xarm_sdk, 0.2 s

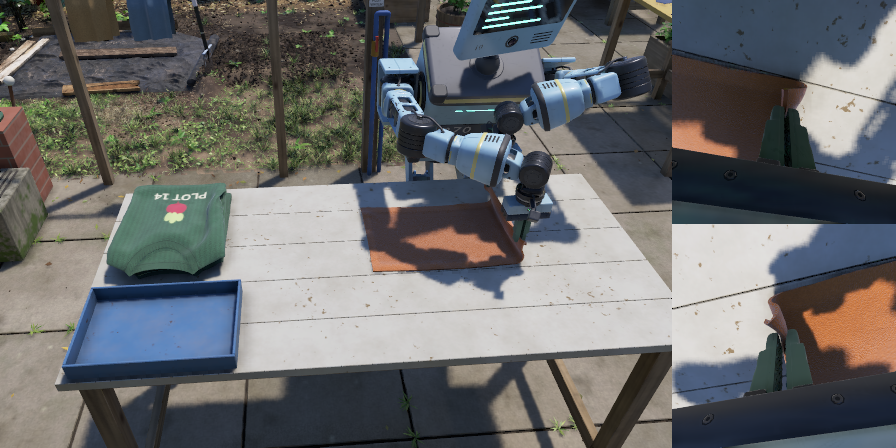R 583 13 869, 0 2 -100, 2 -100 -2, 6. L 363 -4 891, 1 -6 -100, -1 100 -6, 3. Base. Camera 1657 -540 1798, -78 5 -63, 7 100 0
right.set_servo_cartesian([582.7, 12.7, 869.0, -178.7, 0.2, 1.3])
right.set_gripper_position(47)
left.set_servo_cartesian([362.6, -4.4, 890.9, -176.8, 0.3, -179.2])
left.set_gripper_position(20)
base.move(0.0, 0.0, 0.0)

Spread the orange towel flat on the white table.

right.set_servo_cartesian([583.1, 11.8, 868.9, -178.6, 0.2, 1.3])
right.set_gripper_position(57)
left.set_servo_cartesian([362.6, -5.4, 890.9, -177.0, 0.3, -179.2])
left.set_gripper_position(4)
base.move(1.0, -25.1, 0.0)
